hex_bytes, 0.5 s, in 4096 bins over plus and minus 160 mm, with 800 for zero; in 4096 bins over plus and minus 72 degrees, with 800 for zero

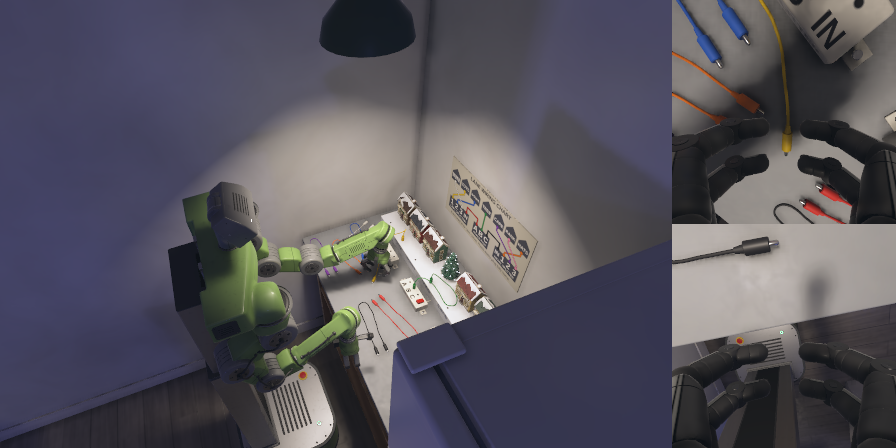R -47 1483 768, 0 100 0, 18 0 -98, 25, tips 18 -21 131, 18 20 130, -18 21 130, -18 -21 130. L 75 1488 1173, -12 99 5, 92 13 -37, 24, tips 18 20 131, 18 -20 131, -18 -21 130, -18 21 130. Base. Camera 1532, -5 71 70, 100 7 0

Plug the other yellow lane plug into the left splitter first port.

800800800800800800CD780080080080080080080080080080080080080E82F8F580180382AE098007E07F38008407E680083A7EE8007C57F1800800800
